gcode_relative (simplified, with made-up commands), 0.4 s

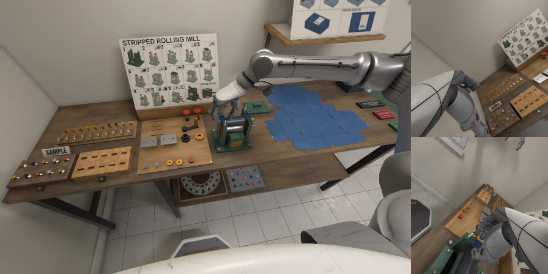R 561 -153 154, 1 0 -100, -3 100 0, 28, tips 15 29 134, 25 73 135, 7 73 135, -11 45 64. L 435 517 445, 0 0 -100, -100 0 0, 104, tips 9 10 133, 25 -112 135, 6 -113 135, -11 -113 131. Base. Head -9 51. Camera 129 -11 601, 61 -10 -78, -16 -99 0

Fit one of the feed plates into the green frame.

T1 G91 G1 X1.1 Y7.3 Z19.7 A0.0 B0.0 C0.0 S33.4
T1 M100 (thumb) -0.6 -4.3 0.0
T1 M100 (index) 0.0 4.3 -0.2
T1 M100 (middle) 0.0 3.4 0.0
T1 M100 (ring) 0.0 -0.7 3.0
